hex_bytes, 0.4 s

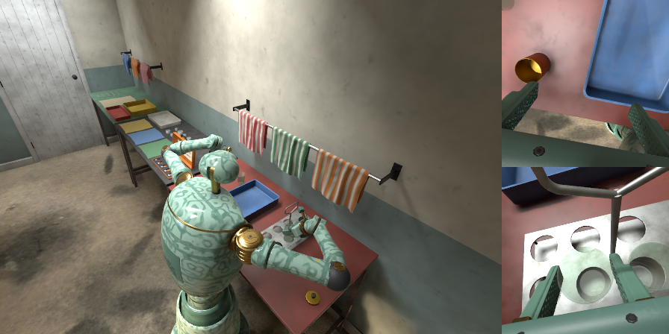R 216 975 912, -45 71 55, 78 1 63, 58. L -185 858 1232, 0 100 0, 63 0 -78, 110. Base. Camera 1084, 1 55 84, 100 -2 0

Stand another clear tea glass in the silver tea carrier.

7AC7FE85780080080081F800800800800800800000800800800
